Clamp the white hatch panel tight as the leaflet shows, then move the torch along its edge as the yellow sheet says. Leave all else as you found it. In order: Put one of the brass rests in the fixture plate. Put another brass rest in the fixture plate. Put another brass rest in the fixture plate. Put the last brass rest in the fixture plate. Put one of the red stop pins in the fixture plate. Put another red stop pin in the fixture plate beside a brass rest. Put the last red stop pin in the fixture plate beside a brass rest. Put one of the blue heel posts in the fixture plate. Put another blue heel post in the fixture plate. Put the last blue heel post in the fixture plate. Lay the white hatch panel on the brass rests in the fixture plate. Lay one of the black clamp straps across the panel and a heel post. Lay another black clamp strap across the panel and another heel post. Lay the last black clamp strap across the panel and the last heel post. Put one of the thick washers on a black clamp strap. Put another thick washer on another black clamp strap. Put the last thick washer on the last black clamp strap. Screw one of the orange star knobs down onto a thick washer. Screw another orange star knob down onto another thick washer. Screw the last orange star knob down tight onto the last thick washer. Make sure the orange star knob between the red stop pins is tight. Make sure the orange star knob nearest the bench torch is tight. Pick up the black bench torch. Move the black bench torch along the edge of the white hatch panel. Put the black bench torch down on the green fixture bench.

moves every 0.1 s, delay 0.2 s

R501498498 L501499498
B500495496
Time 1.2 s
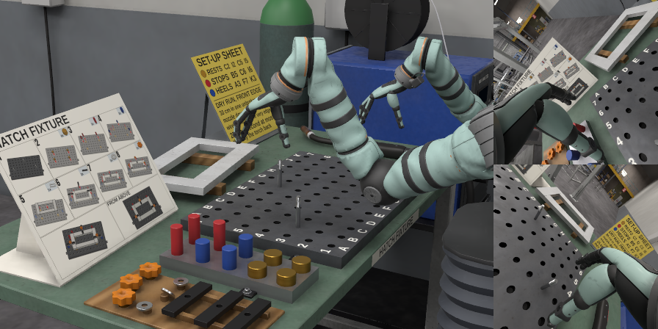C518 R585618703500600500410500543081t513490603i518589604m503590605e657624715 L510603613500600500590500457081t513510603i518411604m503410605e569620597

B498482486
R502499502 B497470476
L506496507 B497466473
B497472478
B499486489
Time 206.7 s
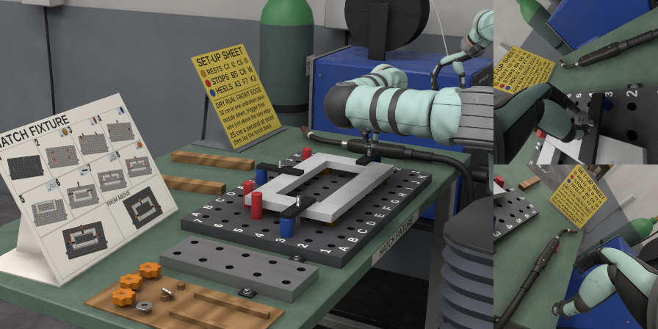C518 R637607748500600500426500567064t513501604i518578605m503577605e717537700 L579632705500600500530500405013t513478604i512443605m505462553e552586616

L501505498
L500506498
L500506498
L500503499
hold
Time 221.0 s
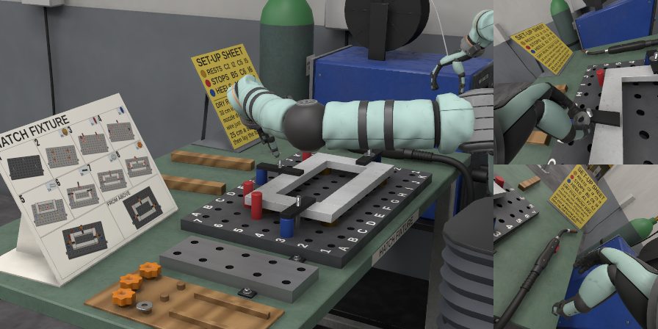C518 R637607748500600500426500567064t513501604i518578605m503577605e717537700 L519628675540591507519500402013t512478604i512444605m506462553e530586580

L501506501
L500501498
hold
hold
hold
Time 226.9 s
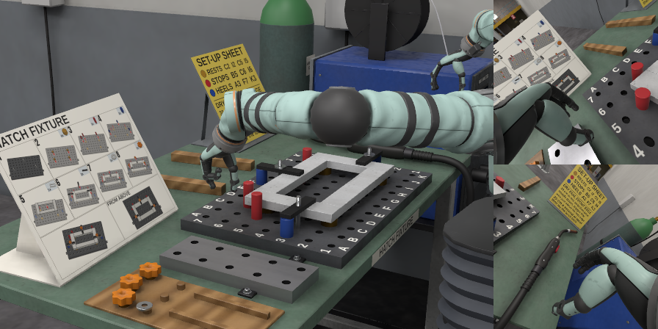C518 R637607748500600500426500567064t513501604i518578605m503577605e717538700 L488626605518598512584492446025t512486604i512434606m506464562e537568526

L479499450496485503500
L479499450495485503500
L479498450495485502500
L480498451496485503500
L481499453496485503500
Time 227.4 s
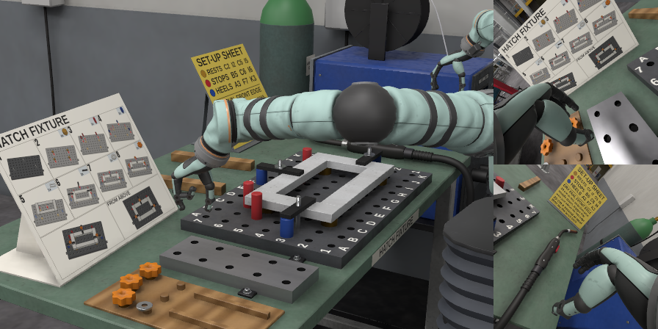C518 R637607747500600500426500567064t513501604i518578605m503577605e717538700 L476626578509599509596493473025t512486604i512434606m506464562e545564516

L483500458495484503500
L486500466495483503500
L489502473496484504500
L491504477496485504500
L490508474496489502500e497500504
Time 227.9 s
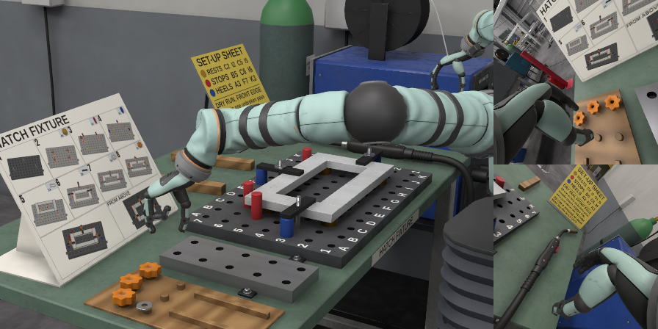C518 R637607747500600500426500567064t513501604i518578605m503577605e717538700 L467626556503600504600497501025t512486604i512434606m506464562e548563512

L487514468498495501500e497502503
L486522468
L489532473
L494532483
L498523493
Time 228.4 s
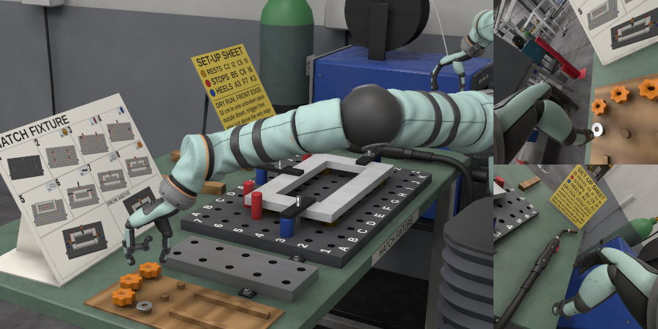C518 R637607747500600500426500567064t513501604i518578605m503577605e717538700 L459636539500600500599500517025t512486604i512434606m506464562e546565514

L500512499
L502504500
L502499500
hold
hold
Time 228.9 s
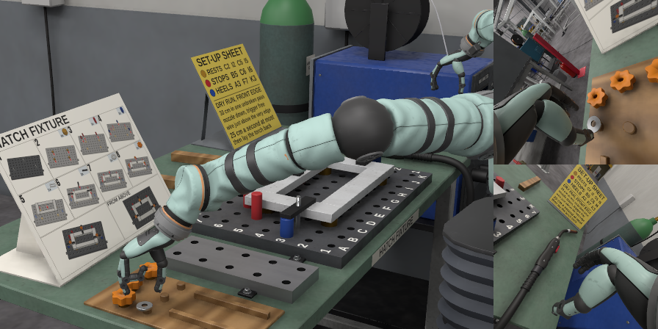C518 R637607747500600500426500567064t513501604i518578605m503577605e717538700 L458645536500600500599500517025t512486604i512434606m506464562e544570515

hold
hold
L502498502
hold
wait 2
L501502500
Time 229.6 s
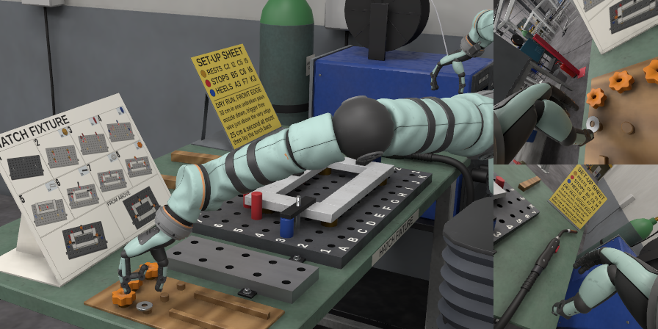C518 R637607747500600500426500567064t513501604i518578605m503577605e717538700 L458645536500600499599501516025t512486604i512434606m506464562e544570515

L501506500
L501512499
L501515499
L501513499
L501508500
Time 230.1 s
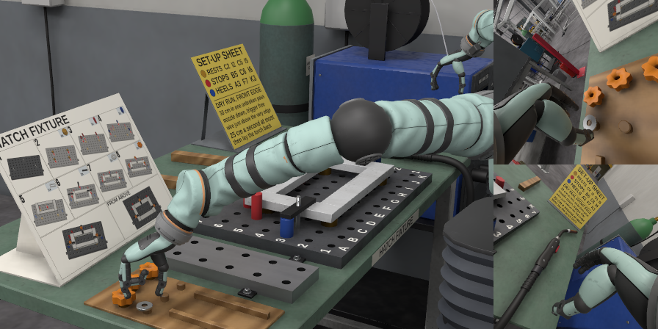C518 R637607747500600500426500567064t513501604i518578605m503577605e717538700 L458648537500600500599500516025t512486604i512434606m506464562e543571516

L501503500
hold
hold
L502498500t500497500i500504500
Lt500492500i500510500
L502498500t500493500i500509500
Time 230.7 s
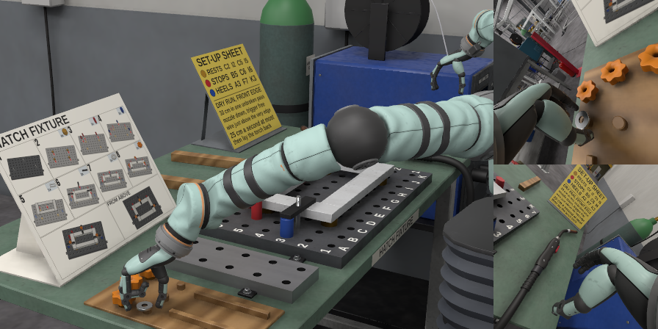C518 R637607747500600500426500567064t513501604i518578605m503577605e717538700 L458653536500600499599501516025t512486604i512434606m506464562e542573517

Lt501494499i501506499m500500499
Lt500499500i500504500m499500500
Lt500499500i501505499
Lt500495499i501509498m500500499
Lt501489498i502512497m500500497
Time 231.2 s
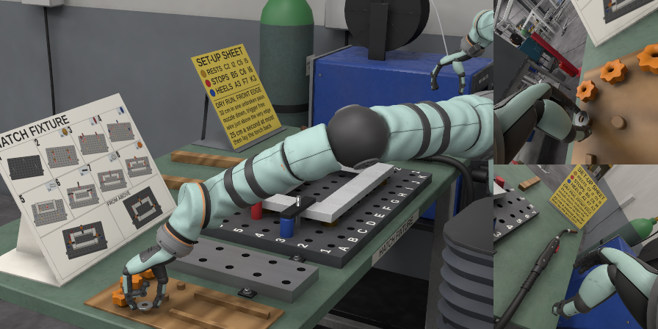C518 R637607747500600500426500567064t513501604i518578605m503577605e717538700 L458653537500600499599501516014t513480604i513442605m506464562e542573517

Lt501488497
Lm500500497
Lt501488497m500500497
Li501511497
L501494500m500500497
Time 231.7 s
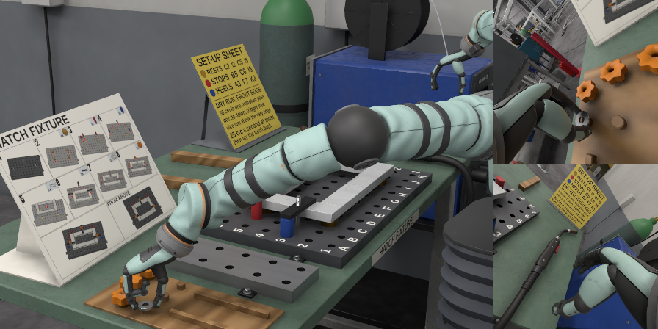C518 R637607747500600500426500567064t513501604i518578605m503577605e717538700 L458653537500600499599501516013t513480604i513445605m505464559e542573517

L501488500
L501485499
L501484499t501490498m500500498
L501489500
hold
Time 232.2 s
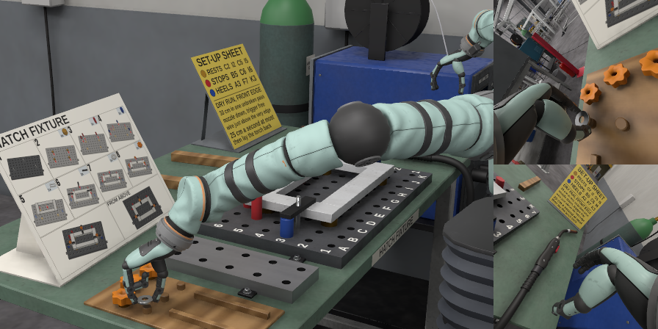C518 R637607747500600500426500567064t513501604i518578605m503577605e717538700 L458649536499600499599501516013t513479604i513445606m505464555e543572516

L501498500m500499499
hold
L501497500
L502492500
L503485501
L506474505
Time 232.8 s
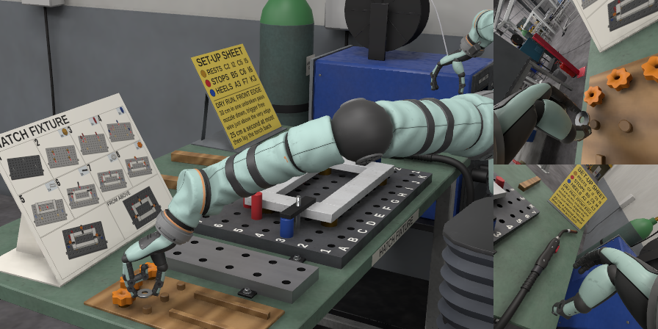C518 R637607747500600500426500567064t513501604i518578605m503577605e717538700 L458647536500600499599501516013t513480604i513445605m505463553e544571515

L510465511
L516465518
L521470524
L521479523501505499500
L519487520501510499500
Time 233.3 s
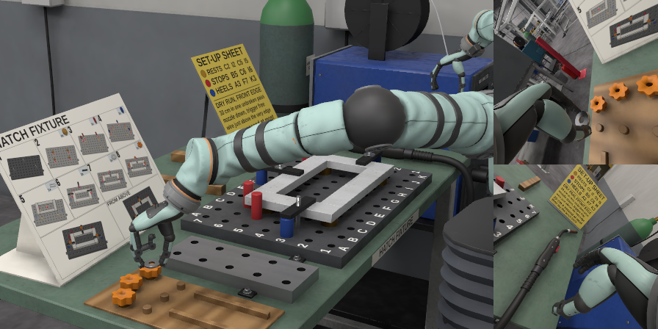C518 R637607747500600500426500567064t513501604i518578605m503577605e717538700 L462633541499600499599501516013t513480604i513445605m505463553e548564512

L518491520500514499500
L520493522500516500500
L524495526500517500500
L527496530500517499500
L531497535501517499500
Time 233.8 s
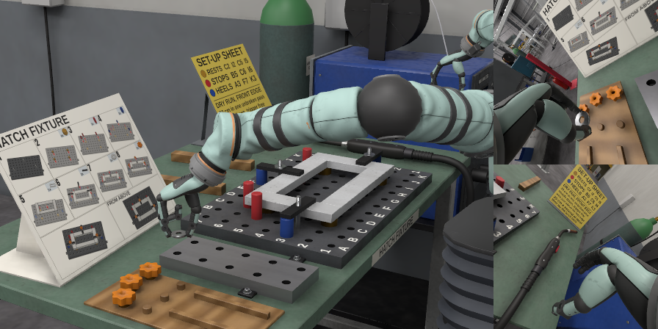C518 R637607747500600500426500567064t513501604i518578605m503577605e717538700 L473626554499600500600501497013t513480604i513445605m505463553e552560509

L534498539501516499500
L535499540500516500500
L535499539500516500500
L535499539501516499500
L535499540501516499500
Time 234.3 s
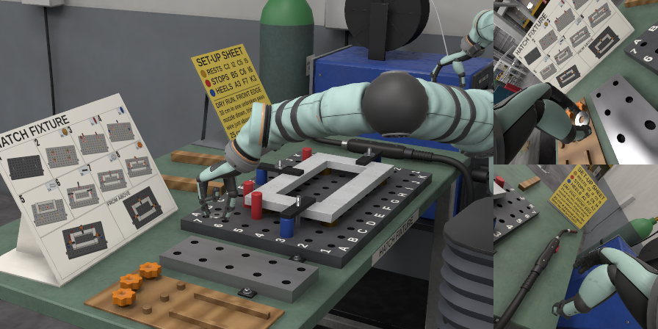C518 R637607747500600500426500567064t513501604i518578605m503577605e717538700 L489626573499600499594501466013t513480604i513445605m505463553e554559508

L535499539501517499500
L534499538501517499500e487503514
L531500534500516499500
L527499529500516500500
L522500524500517500500
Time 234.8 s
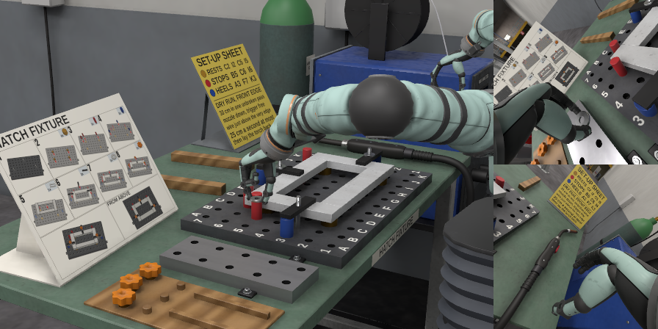C518 R637607747500600500426500567064t513501604i518578605m503577605e717538700 L506626593499600500581500442013t513480604i513445605m505463553e549561512

L519500521501517499500
L518501520501513499500
L519502521500508500500
L522505524500504500500
L523509524
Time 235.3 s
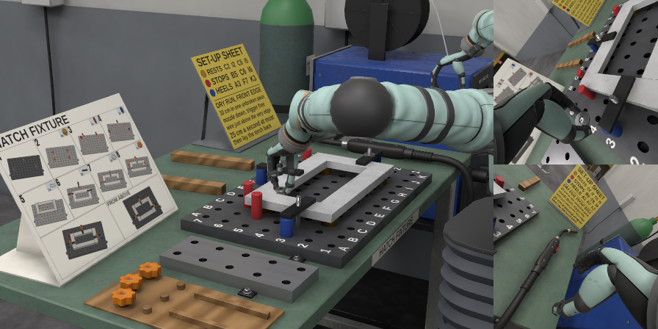C518 R637607747500600500426500567064t513501604i518578605m503577605e717538700 L520626609500600500558500419013t513480604i513445605m505463553e543563519

L516511516501500500500
L507510507
L503506501
hold
hold
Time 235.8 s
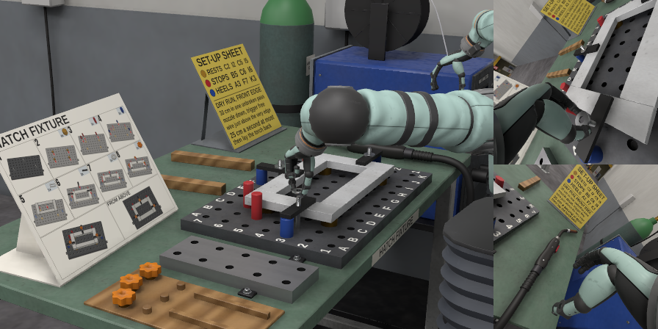C518 R637607748500600500426500567064t513501604i518578605m503577605e717538700 L529632619500600500555500417013t513480604i513445605m505463553e537569527

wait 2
L500499499
hold
L499499499
L499500499
L500502499
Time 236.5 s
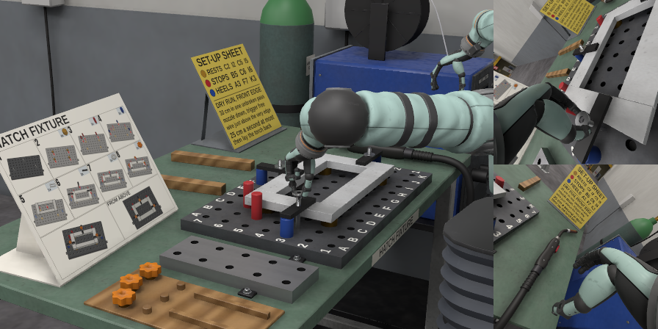C518 R637607748500600500426500567064t513501604i518578605m503577605e717538700 L529633619500600500555500417013t513480604i513445605m505463553e536569527

L501504499
L501505499
L501505500
L500506500
L500505499
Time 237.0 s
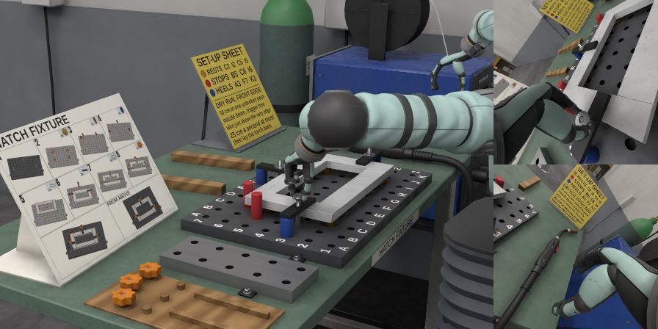C518 R637607748500600500426500567064t513501604i518578605m503577605e717538700 L528635619500600500555500417013t513480604i513445605m505463553e536570528

Lt502489497m500499499
L501499499
hold
hold
hold
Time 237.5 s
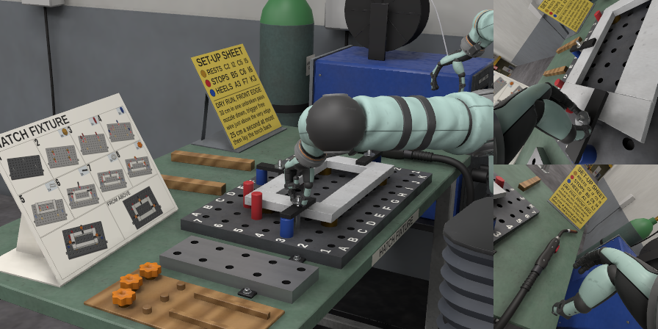C518 R637607748500600500426500567064t513501604i518578605m503577605e717538700 L528637619500600500555500417014t514480604i513445605m505462553e536571528

hold
hold
L500499498
hold
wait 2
Lt500495499i501506499
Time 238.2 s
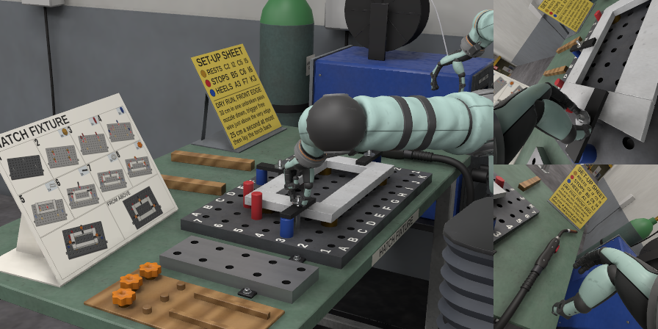C518 R637607748500600500426500567064t513501604i518578605m503577605e717538700 L528637619500600500555500417014t514479604i513445605m505462552e536571528

Lt499500500i500501500
Lt500501500i500499500
Lt500502500i500499500
Lt500502500i500498500
Lt500503500i500497500
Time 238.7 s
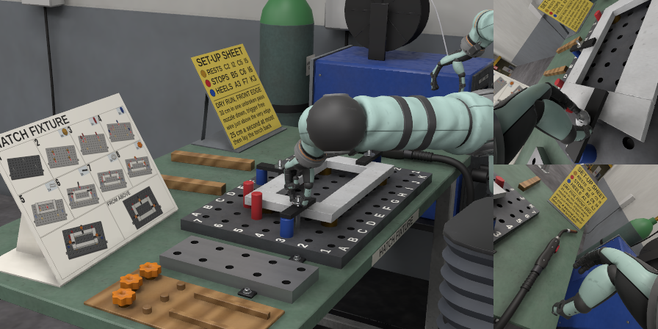C518 R637607748500600500426500567064t513501604i518578605m503577605e717538700 L528637619500600500555500417016t514481604i513444606m505462552e536571528

Lt499507500i500491499m500501504
Lt499505500m500501505
hold
Li500498500m500500505
Lm500500505
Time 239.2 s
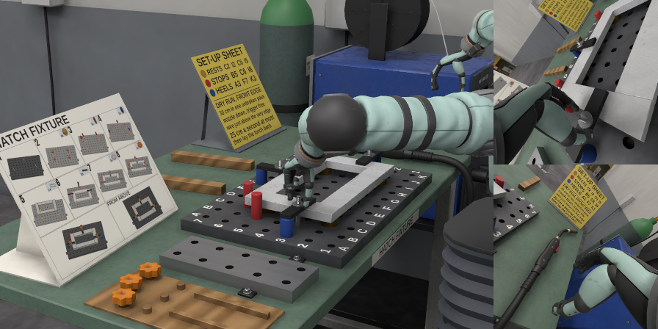C518 R637607748500600500426500567064t513501604i518578605m503577605e717538700 L528637619500600500555500417024t513486604i513436605m505463555e536571528

hold
L501496499m500501503
L501493499
L501487500
L501481500
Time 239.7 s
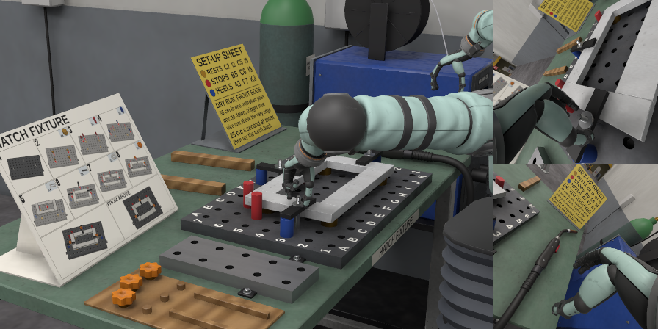C518 R637607748500600500426500567064t513501604i518578605m503577605e717538700 L528636619500600500555501417026t513487604i513434605m505463562e536571528

L501480499
L501485499
L501491499
L500496499
hold
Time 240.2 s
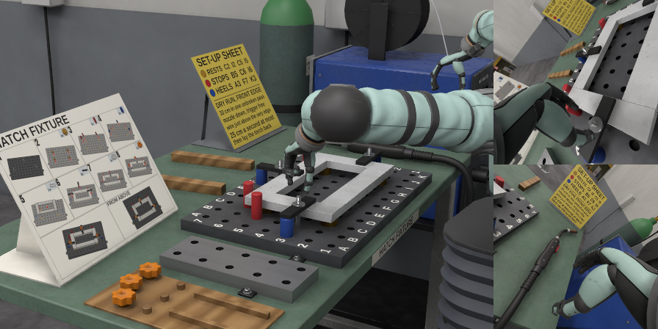C518 R637607748500600500426500567064t513501604i518578605m503577605e717538700 L528628619499600500555501417026t513487604i513434605m505464562e537567527

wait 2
Li500499500
Lt499505501i502493501m499499509
Lt499514501i504488501m499492527
Lt500520500i505481500m499468540
Lt500518498i505483498m501449533
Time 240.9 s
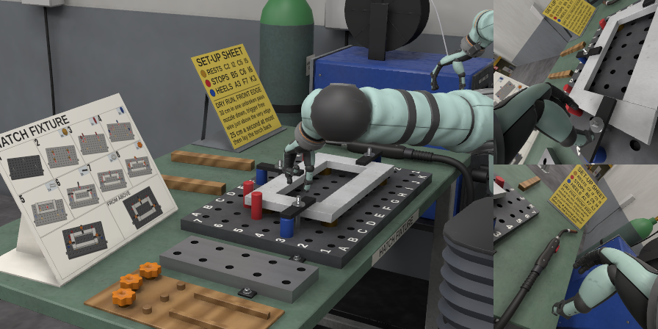C518 R637607748500600500426500567064t513501604i518578605m503577605e717538700 L528628619500600500555500417030t513490605i513431606m505464567e537567526

Li504489498m501459518
Lm501472503
Lm501488499
hold
Lt500494501i501501500m500503500
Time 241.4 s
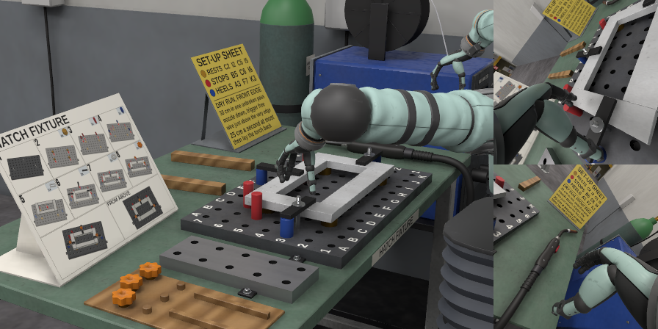C518 R637607748500600500426500567064t513501604i518578605m503577605e717538700 L528628619500600500555500417081t512510603i519413605m505415606e537567526

L497498496500499500500t500488501i500507500m500510500
L491497492500497500500t500484501i500511500m500513500
L481497486500495500500t500487500m500512500
L472497480500492500500t500494500i500509499m500507500
L465496475500490500500t500496500i500504500m500505500
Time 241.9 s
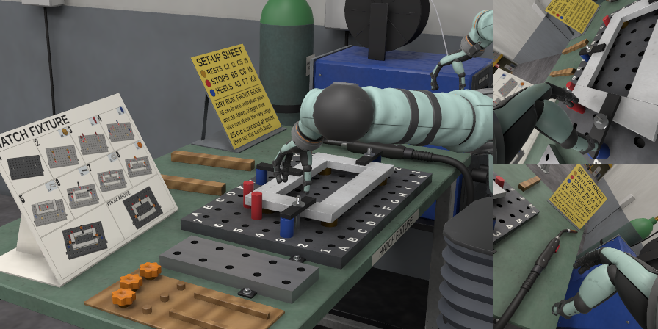C518 R637607748500600500426500567064t513501604i518578605m503577605e717538700 L526628617500600500557500418067t513500604i520420606m505419605e538567525

L460496472500489500500i501500500m500501500
L459496470500489500500t500493500i501500500m500502500
L459495470500489501500t500499500i500502500
L459495471499488501500t500495500m500502500
L459495471499488500500t500502500i500503500m500502500
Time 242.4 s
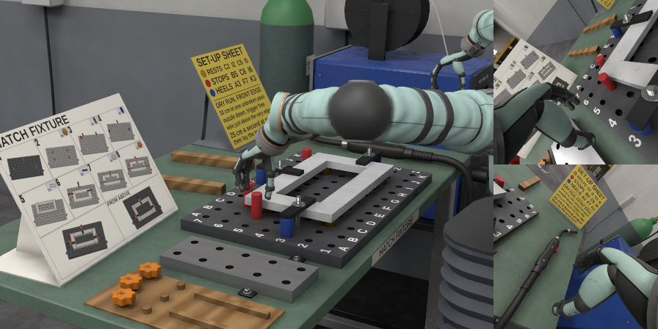C518 R637607748500600500426500567064t513501604i518578605m503577605e717538700 L504626602500600500572500431050t512490604i520427605m505427605e543564518

L459495471500489501500
L459496471500488501500i500501500
L460498472500487501500e496501505
L461499473500486501500e495500507
L465502475499485501500e493505508
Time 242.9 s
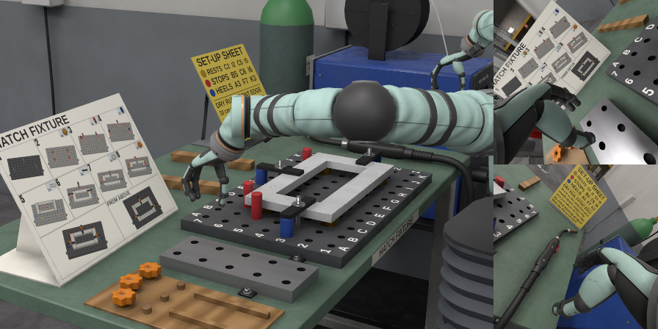C518 R637607747500600500426500567064t513501604i518578605m503577605e717538700 L481625586500600500586500449049t512491604i520430605m505429605e545564516

L469506478499485501500e492508509
L470515479500490501500
L470524480
L477531484
L487534490
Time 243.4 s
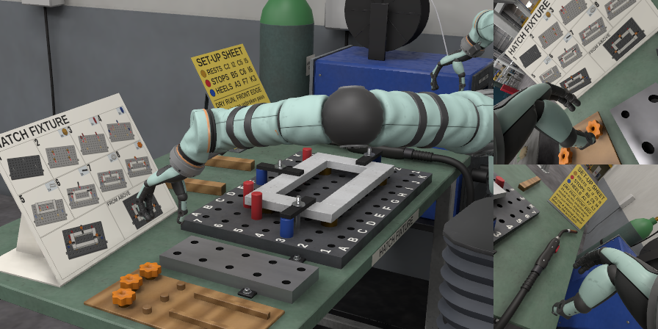C518 R637607748500600500426500567064t513501604i518578605m503577605e717538700 L462630573500600500595500470049t512491604i520430605m505429605e541567520

L495527495
L499516499
L501507501
hold
hold
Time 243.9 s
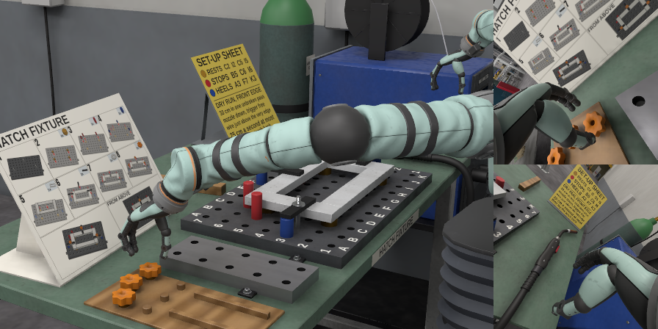C518 R637607747500600500426500567064t513501604i518578605m503577605e717538700 L456644569500600500595500470049t512491604i520430605m505429605e537575525

hold
hold
L502502500
L502506500
L502511500
L501515500
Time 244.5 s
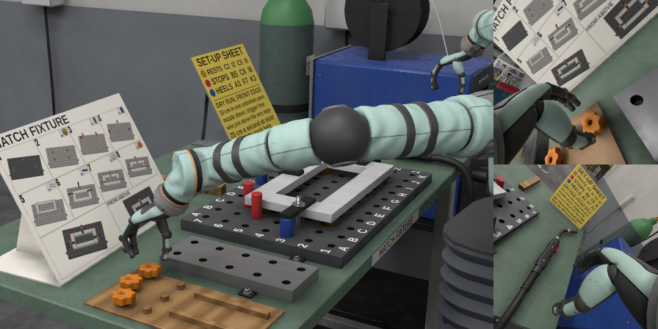C518 R637607747500600500426500567064t513501604i518578605m503577605e717538700 L456646569500600500595500469049t512491604i520430605m505429605e537575525

L501513500
L501508500
L501503500
hold
hold
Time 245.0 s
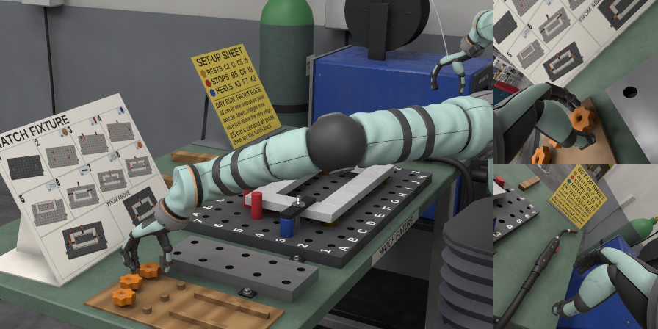C518 R637607747500600500426500567064t513501604i518578605m503577605e717538700 L456652570500600500595500470049t512491604i520430605m505429605e536579526

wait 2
Lt500494500i500506500m500505500
Lt500489500i500511500m500511500
Lt500489500i500511500m500512500
Lt500496500i500502500m500502500
Lt501487498i499504499m500503499
Lt502476493i499509497m500508496
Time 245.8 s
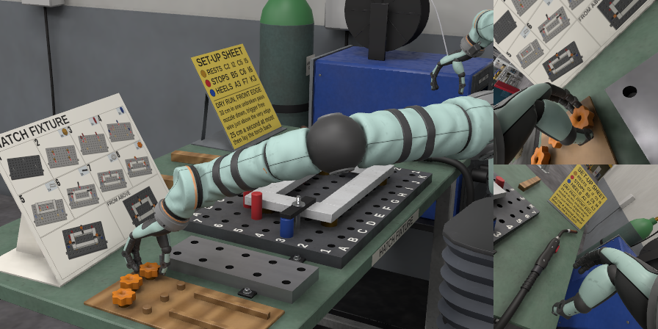C518 R637607747500600500426500567064t513501604i518578605m503577605e717538700 L456653570500600500595500470035t512485605i520438606m505437605e536579526

Lt503471491i498513497m499513496
Lt503474491m499513495
Lt503472491i498517496m499516495
Lm500516495
Lt502473491
